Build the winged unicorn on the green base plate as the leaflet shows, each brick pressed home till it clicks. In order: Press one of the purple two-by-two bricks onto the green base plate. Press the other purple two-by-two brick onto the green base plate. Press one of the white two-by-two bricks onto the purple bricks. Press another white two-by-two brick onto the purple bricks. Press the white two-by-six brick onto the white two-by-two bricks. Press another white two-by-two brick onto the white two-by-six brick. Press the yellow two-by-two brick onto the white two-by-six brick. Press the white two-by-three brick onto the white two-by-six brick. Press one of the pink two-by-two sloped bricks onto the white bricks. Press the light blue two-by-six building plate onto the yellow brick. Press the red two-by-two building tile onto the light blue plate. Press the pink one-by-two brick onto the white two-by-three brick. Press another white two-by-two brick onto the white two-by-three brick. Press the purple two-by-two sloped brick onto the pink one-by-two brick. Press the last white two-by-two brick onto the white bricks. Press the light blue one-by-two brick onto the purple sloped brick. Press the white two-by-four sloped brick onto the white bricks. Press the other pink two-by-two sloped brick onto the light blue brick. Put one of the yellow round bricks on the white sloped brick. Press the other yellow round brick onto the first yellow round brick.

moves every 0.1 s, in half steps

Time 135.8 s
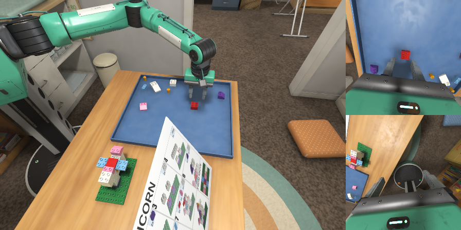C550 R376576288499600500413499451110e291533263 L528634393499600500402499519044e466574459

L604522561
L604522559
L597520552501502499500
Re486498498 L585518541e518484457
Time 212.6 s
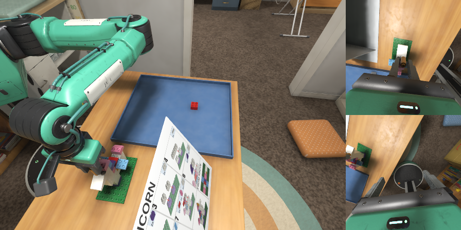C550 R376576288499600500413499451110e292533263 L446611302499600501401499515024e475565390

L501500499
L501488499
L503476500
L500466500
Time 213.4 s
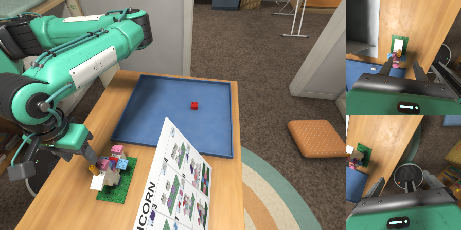C550 R376576288499600500413499451110e292533263 L441599305500600501401500515065e475560391

L427478552501500501540
L428480551501500501525
L437484545
L456488533
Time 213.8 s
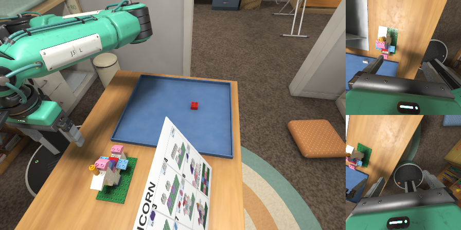C550 R376576288499600500413499451110e292533263 L425594317500600501401500515110e475557394

L474492519
L489498509
hold
hold
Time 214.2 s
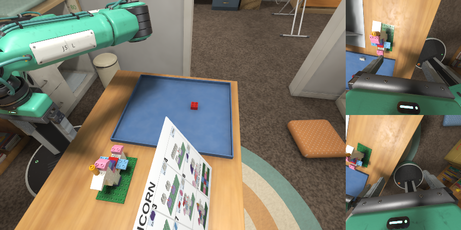C550 R376576288499600500413499451110e292533263 L421592320500600501401500515110e475557394

hold
hold
hold
hold
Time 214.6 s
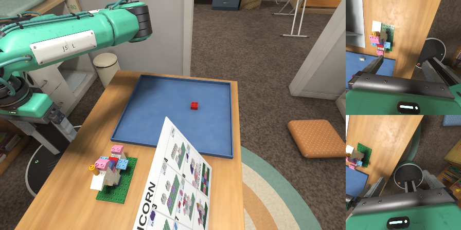C550 R376576288499600500413499451110e292533263 L421592320500600502401499515110e475557394

hold
hold
hold
hold
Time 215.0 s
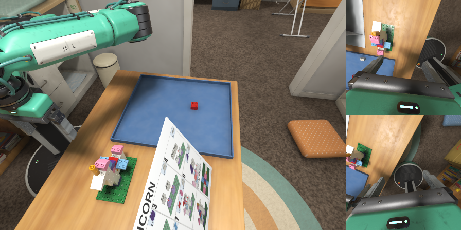C550 R376576288499600500413499451110e292533263 L421592320500600502401499515110e475557394

done
